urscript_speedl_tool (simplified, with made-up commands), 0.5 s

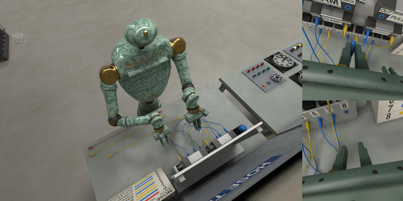R 35 997 230, 29 79 -54, -88 0 -48, 26. L 233 838 285, 29 79 -54, -88 1 -47, 12. Base. Camera 1132, -6 86 50, 100 6 0

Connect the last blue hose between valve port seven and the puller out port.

right: speedl(in_tool([-0.008, 0.074, -0.080, 0.00, 0.00, 0.00]), a=5)
right: rq_move(196)
left: speedl(in_tool([0.025, 0.050, 0.033, 0.00, 0.00, 0.00]), a=5)
left: rq_move(255)
set_base([0.000, 0.000, 0.000])
